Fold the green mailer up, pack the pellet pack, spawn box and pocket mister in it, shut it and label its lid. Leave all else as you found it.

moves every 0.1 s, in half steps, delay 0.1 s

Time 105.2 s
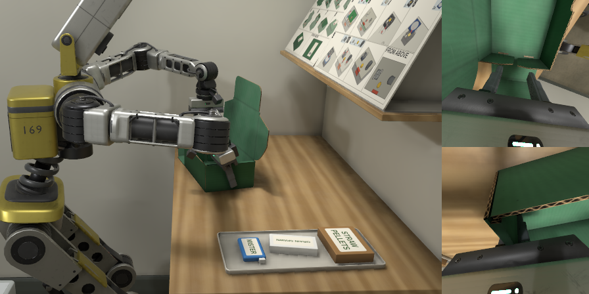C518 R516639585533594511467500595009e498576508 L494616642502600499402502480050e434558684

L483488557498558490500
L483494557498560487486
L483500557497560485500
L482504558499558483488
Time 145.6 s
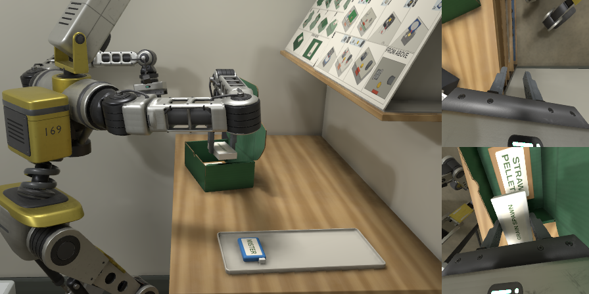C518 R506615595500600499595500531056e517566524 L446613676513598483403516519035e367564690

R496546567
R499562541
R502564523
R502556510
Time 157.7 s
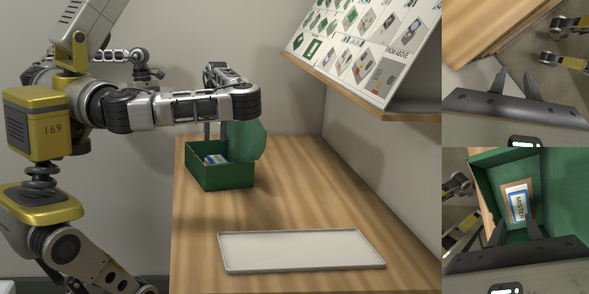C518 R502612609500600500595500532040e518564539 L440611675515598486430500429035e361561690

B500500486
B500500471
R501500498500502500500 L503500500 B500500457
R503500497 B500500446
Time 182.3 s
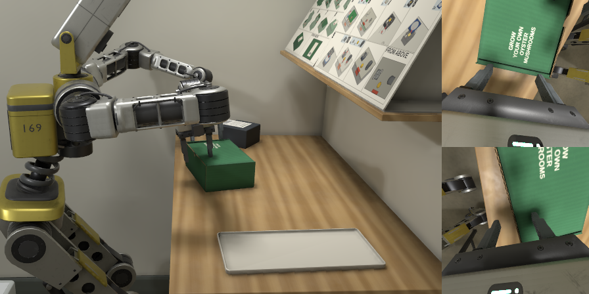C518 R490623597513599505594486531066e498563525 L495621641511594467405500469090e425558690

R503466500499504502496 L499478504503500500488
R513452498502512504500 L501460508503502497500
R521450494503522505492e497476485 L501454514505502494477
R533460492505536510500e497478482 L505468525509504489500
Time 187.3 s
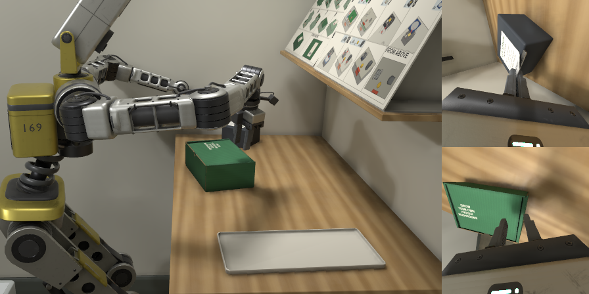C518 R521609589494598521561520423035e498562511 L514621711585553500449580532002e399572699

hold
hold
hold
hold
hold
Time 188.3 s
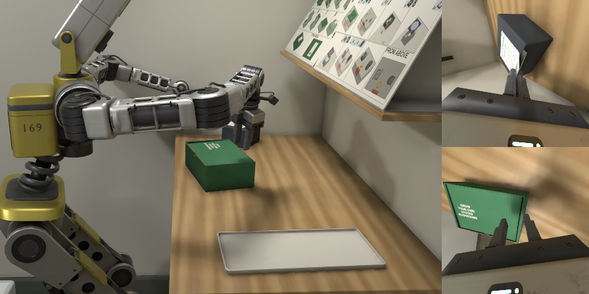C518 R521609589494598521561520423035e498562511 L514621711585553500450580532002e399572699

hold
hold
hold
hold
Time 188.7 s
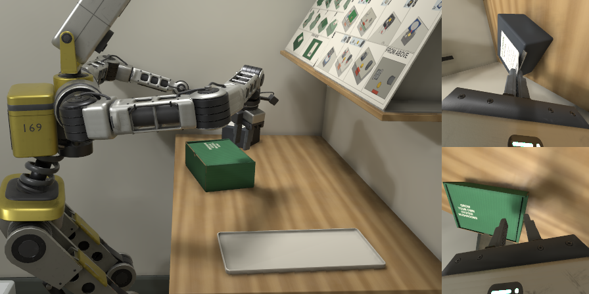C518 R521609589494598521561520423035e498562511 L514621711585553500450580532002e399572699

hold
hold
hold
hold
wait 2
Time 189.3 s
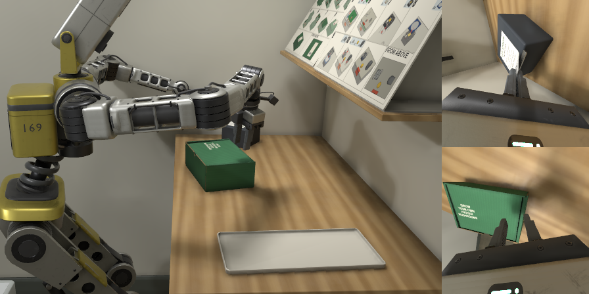C518 R521609589494598521561520423035e498562511 L514621711585553500450580532002e399572699

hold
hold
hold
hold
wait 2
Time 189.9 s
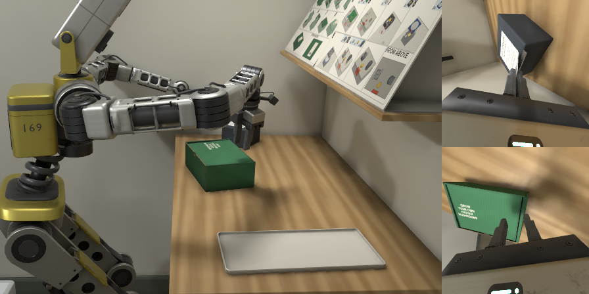C518 R521609589494598521561520423035e498562511 L514621711585553500450580532002e399572699

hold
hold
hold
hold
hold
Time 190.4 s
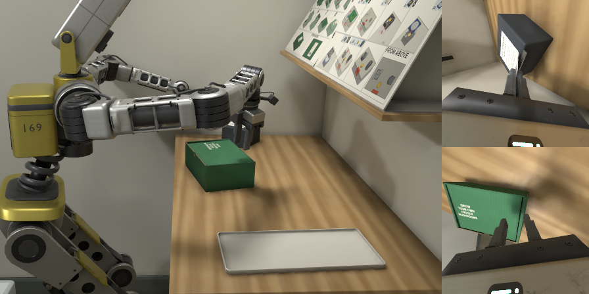C518 R521609589494598521561520423035e498562511 L514621711585553500450580532002e399572699

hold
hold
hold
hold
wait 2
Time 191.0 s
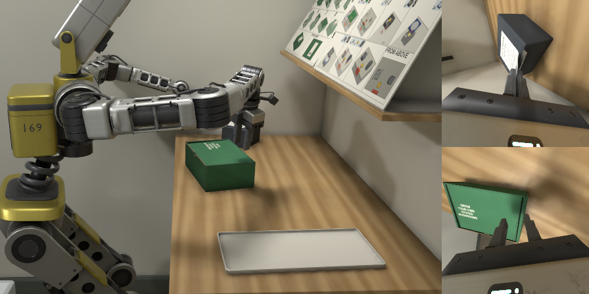C518 R521609589494598521561520423035e498562511 L514621711585553500450580532002e399572699

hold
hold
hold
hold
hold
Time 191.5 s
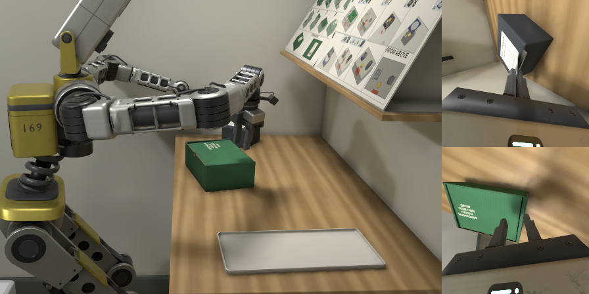C518 R521609589494598521561520423035e498562511 L514621711585553500450580532002e399572699

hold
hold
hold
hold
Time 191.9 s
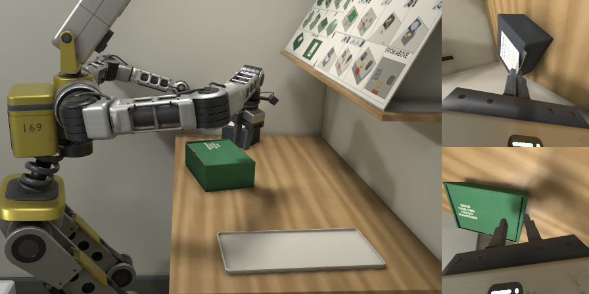C518 R521609589494598521561520423035e498562511 L514621711585553500450580532002e399572699

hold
L496502502
L498484499
L503460497
L508436494
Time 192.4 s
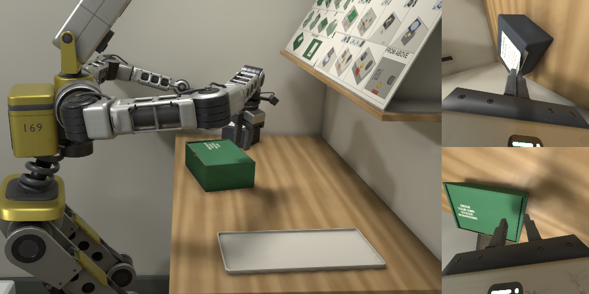C518 R522609589494598520561520423035e498562511 L514620711584555500448579532000e399571699

L513428485500498500500
L515430473500496500500
L509446452500492500500e503468497
L500466432500486500500e498466496
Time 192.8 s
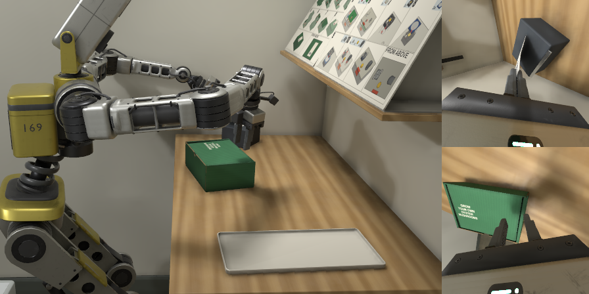C518 R521609589494598520561520423035e498562511 L516605708583555502447579531000e399566699

L495482420500482500500e498490499
L490492413498480499500
L487498410498476499500
L486494399500474497500
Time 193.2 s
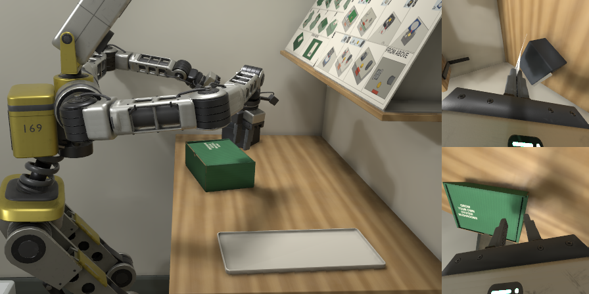C518 R521609589494598520561520423035e498562511 L515600690582555512444579525000e400563698

L485494388500472497500
L485496385500472497500
L485498385500472497500e600470462
L482500385498470499500e616460441
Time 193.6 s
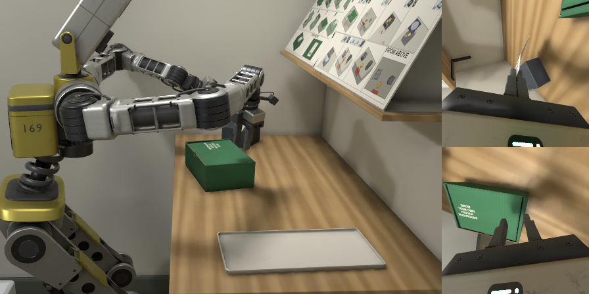C518 R521609589494598520561520423035e498562512 L512599666579554529441580513000e412561695

R498500499 L482502385498470499500
L484504386498470499500
L484506386498470499500
L483504384500472500500e601472371
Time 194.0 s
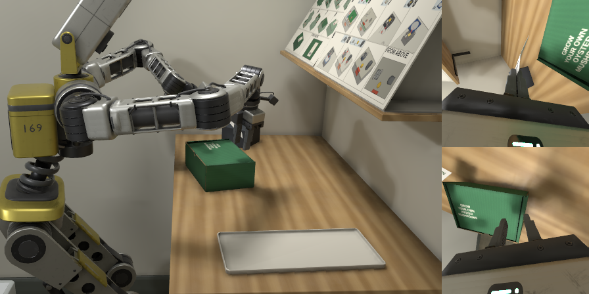C518 R521609589494598520561520423035e498562511 L508599641572553545441581499000e438555679

L482506385500472500500e580446353
L484508392501474498500e556446351
L485514406501478498500e534462364
L486522433498484499500e517480399
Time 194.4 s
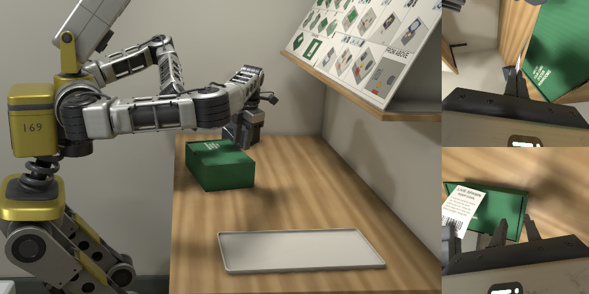C518 R521609589494598520561520423035e498562511 L505600616561552559444582487000e457546649

L485530459498492499500e509490434
L483536480e503494456
L481540489500500500500e500494466
L481542494e502500470
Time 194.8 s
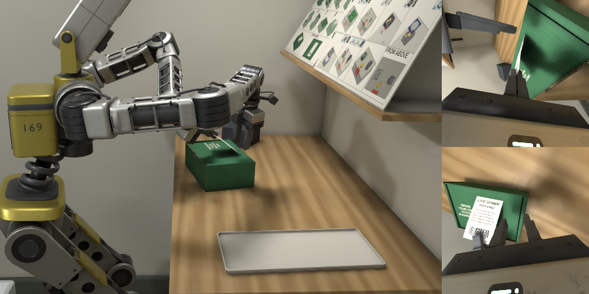C518 R521609589494598520561520423035e498562511 L501606605557551564446582483000e459543632

L483540496e505510478
L487536497499500502500
L493528496
L497514497
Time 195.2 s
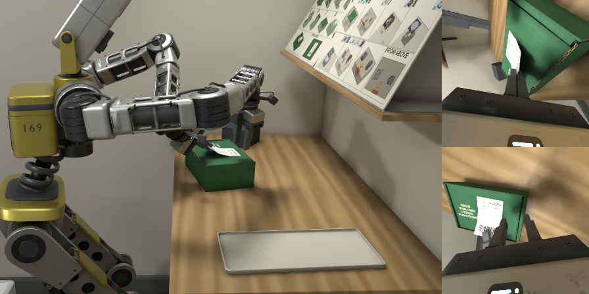C518 R521609589494598520561520423035e498562511 L498615604557551564445582483000e460545627

L498504499
hold
hold
R491508532491504498500
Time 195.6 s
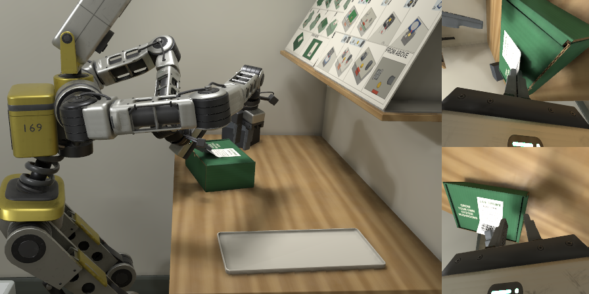C518 R521609589494598520561520423035e498562511 L497617604557552564445582482000e461546626

R483516564481508494500
R477522583477510493500
R477526580477510493500
R481532560483508496500
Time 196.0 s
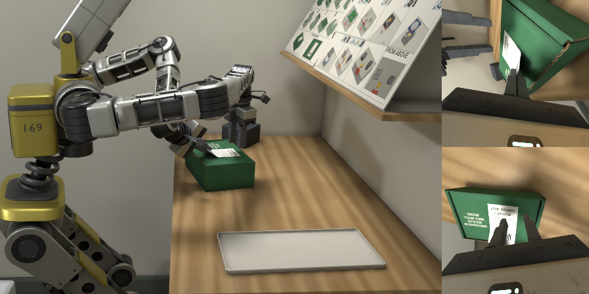C518 R517612603498600507557507418035e498560527 L497617604557552564445582482000e461546626

R489538535490504497500
R497540513
R499536504 L500500500500500500509
R500520500 L500498500
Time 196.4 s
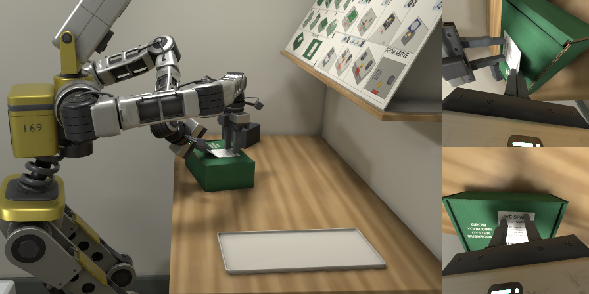C518 R515620610500600500554500416035e495563540 L497617604557552564445582482002e461546626

L500494500500500500507
L502494501
L498492499
L491486489498500506500
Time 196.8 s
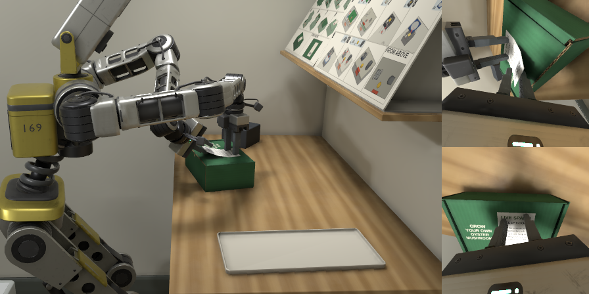C518 R515621610501600500554500416035e495563540 L497616604557552564445582483016e460545627

R500510500500500503500 L483478480494500513500
R500506500 L473476488490506515500
R500502500 L468478507487512512503
R500494500 L464484533481516510500
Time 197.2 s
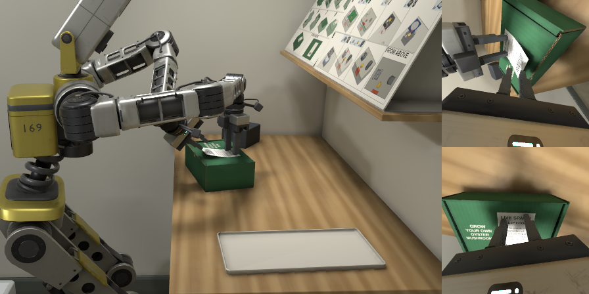C518 R515621610500600500554500416035e495563541 L492611601554560559438576480016e459542629

R497486500 L464490551478518508505
R496482499 L464494558476520506500
R493482496 L465492562475520505504
R482488493 L472490570474520509500
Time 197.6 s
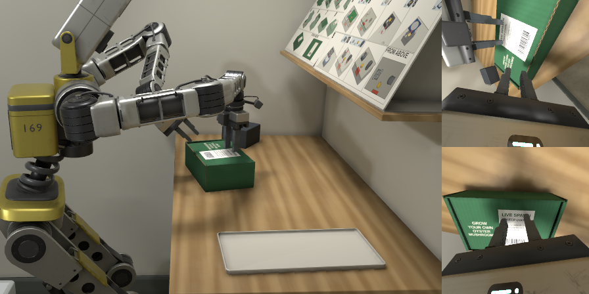C518 R515618609500600500554500416035e495562540 L484609612558571540431568477025e451537651

R471494491 L477488580474518512506
R467500490 L483486585476514513500e368530632
R469504490 L487486586476512516505e360540607
R480516493 L491484582476510519500e372544577
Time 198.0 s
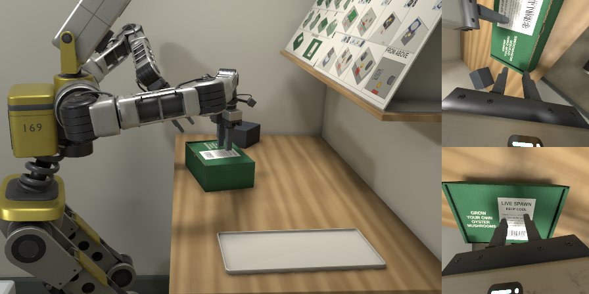C518 R509617607500600500554500416035e496561537 L479606630554582517422557475036e427541682

R490524497 L495484577478508520504
R496526499 L497486566482508519500
R500518500 L497488553484508515500
R500500500 L498494530491504511500
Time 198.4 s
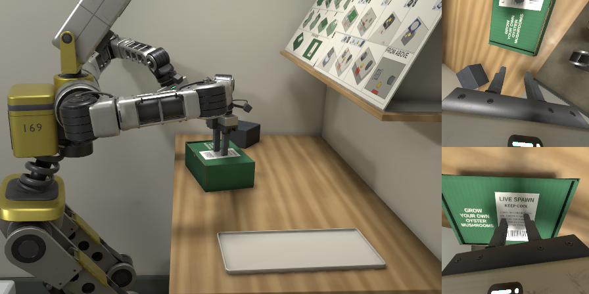C518 R506621607500600500554500416035e497562535 L478603645543590499413541472040e403551695

R498486499 L501500511
R491474498
R481472494
R468486491
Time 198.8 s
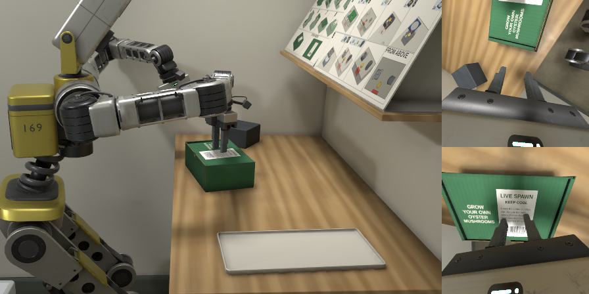C518 R505617606500600500554500416035e496561535 L478602648540592496412537472040e400553696

R461500488
R468512488
R481522494
R491530498
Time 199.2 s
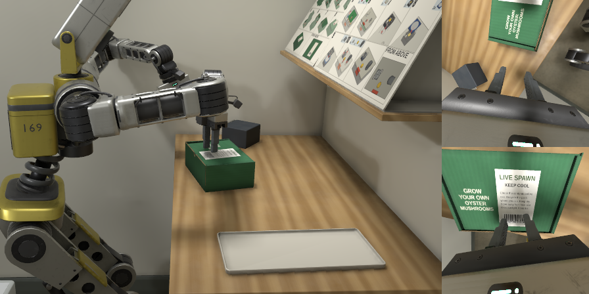C518 R498618604500600500554500416035e497560532 L478602648540592496412537472040e400553696

R498528499
R500518500
hold
hold
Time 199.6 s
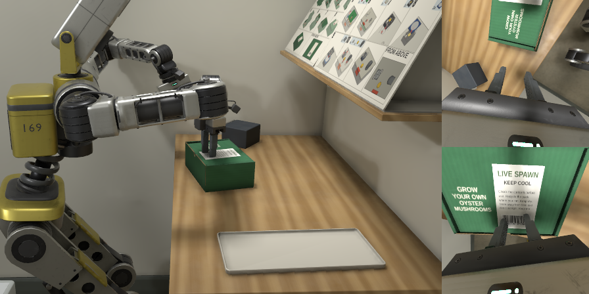C518 R497621604501600500554500416035e497562532 L477602648540592496412537472040e400553696

hold
hold
R500512500 L503500503
hold
L502502501
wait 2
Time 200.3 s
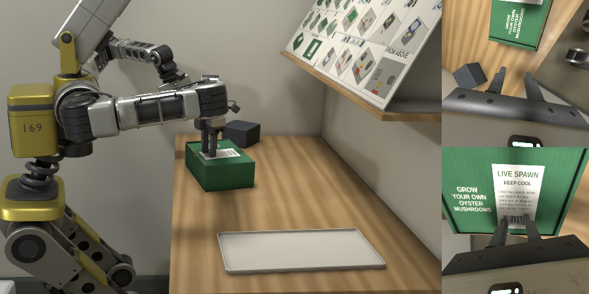C518 R497621604501600500554500416035e497562532 L478602648540592496412537472040e400553696

R501494498
R502474494502498501504 L502500501500500500504
R504454480504492498500 L499494502499500502500
R507446461504484495511 L499490502497500503511
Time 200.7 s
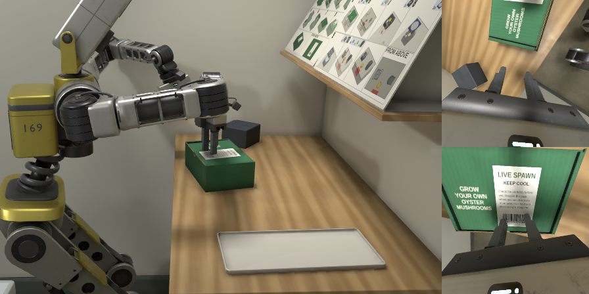C518 R498618603501600501555500417039e497561531 L478602648540592496412537472044e400553696

R516448440508474494500 L500490503498500506500
R521454423511466491509e496478402 L499486504498500506507
R522456412512462489500 L499484504496500507500
R521456407510460488508 L498484506495500509508
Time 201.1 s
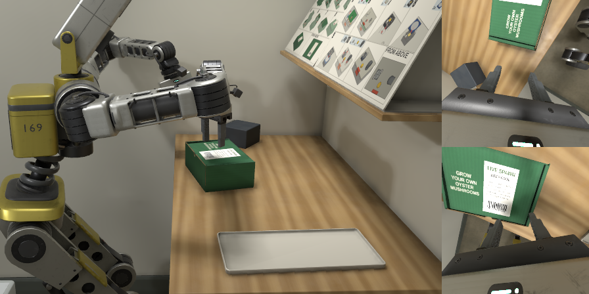C518 R501607588506599508572501431056e497555515 L478599649536593494410533471058e400552696

R522460406509460489500 L498484506498500509500
R522460412509462489506 L499484504498500509504
R519466425508466491500 L499486504496500507500
R514474441506474492500 L499490504498500506500
